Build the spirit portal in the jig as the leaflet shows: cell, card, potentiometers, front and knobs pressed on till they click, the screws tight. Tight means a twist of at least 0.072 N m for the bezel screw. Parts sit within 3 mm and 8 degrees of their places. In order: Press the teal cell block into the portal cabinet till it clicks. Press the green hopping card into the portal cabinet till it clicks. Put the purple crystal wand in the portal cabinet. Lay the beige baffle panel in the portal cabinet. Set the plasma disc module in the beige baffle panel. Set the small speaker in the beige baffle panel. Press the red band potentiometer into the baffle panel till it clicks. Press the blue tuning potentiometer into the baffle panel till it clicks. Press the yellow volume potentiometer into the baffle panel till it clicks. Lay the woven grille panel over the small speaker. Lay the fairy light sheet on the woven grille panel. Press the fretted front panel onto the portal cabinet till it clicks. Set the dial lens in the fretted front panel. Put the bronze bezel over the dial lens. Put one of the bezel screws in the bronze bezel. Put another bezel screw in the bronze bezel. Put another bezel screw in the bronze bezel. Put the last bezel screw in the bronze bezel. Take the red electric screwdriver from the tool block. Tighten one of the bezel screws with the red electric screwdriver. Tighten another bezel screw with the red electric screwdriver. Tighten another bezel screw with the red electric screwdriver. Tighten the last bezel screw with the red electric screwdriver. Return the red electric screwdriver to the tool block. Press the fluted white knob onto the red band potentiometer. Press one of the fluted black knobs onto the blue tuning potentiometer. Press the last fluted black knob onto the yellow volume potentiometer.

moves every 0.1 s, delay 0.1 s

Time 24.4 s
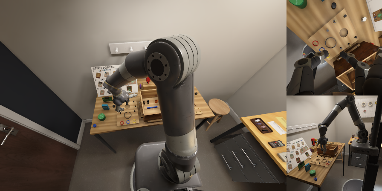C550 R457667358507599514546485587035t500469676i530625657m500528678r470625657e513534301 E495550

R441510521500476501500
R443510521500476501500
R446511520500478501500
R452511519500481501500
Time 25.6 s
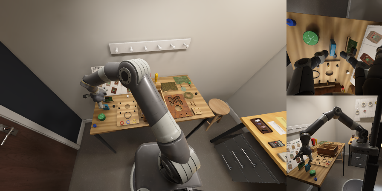C550 R410680374498599513483487598035t500469676i530625657m500528678r470625657e488563326 E495550

R500500500
hold
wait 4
R501506500500504501500
R501512500500508501500
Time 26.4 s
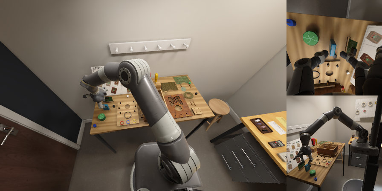C550 R410680374498599513483487598035t500469676i530625657m500528678r470625657e488563326 E495550

R500516500500508500500
R500515500500506500500
R500512500500503500500
R501509500
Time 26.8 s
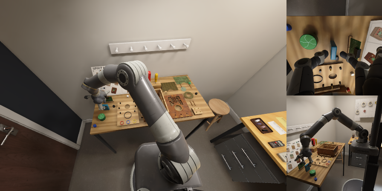C550 R410687374499599513493487599035t500469676i530625657m500528678r470625657e486566327 E495550

R500505500501501500500
R500501500
R500499500500500500500
hold
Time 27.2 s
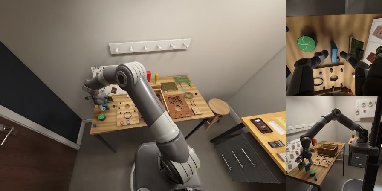C550 R410689374499599514495486599035t500469676i530625657m500528678r470625657e485567327 E495550

hold
hold
hold
hold
hold
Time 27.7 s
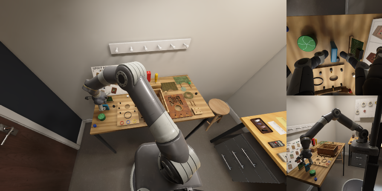C550 R410689374499599514495486599035t500469676i530625657m500528678r470625657e485567327 E495550

Rt500508500m500492500
Rt500512500m500489500
Rt500512500m500488500
Rt500503499m500495498
Rt500515494i500495504m500477490r500495504
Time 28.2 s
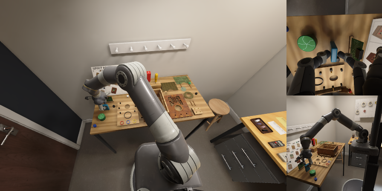C550 R410689374499599514495486599018t500478676i530625657m500519678r470625657e485567327 E495550

Rt500528486i500493506m500458476r500493506
Rt500538478i500493506m500448464r500493506
Ri500492506m500450465r500492506
Ri500492506m500450465r500492506
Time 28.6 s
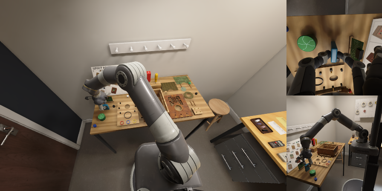C550 R410689374499599514495486599012t500480675i530619662m500515676r470619662e485567327 E495550

Ri500492506r500492506
Ri500492505r500492505
Ri500492505r500492505
Ri500492505r500492505
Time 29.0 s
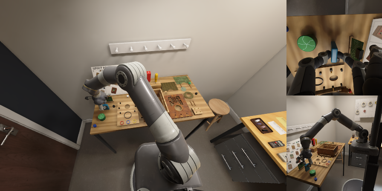C550 R410689374499599514495486599011t500481674i530610668m500516676r470610668e485567327 E495550

Ri500517487r500517487
Ri500521484r500521484
hold
hold
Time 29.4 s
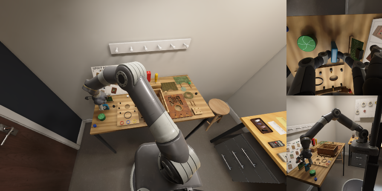C550 R410689374499599514495486599011t500481674i530617663m500516676r470617663e485567327 E495550

hold
hold
hold
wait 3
R501490500
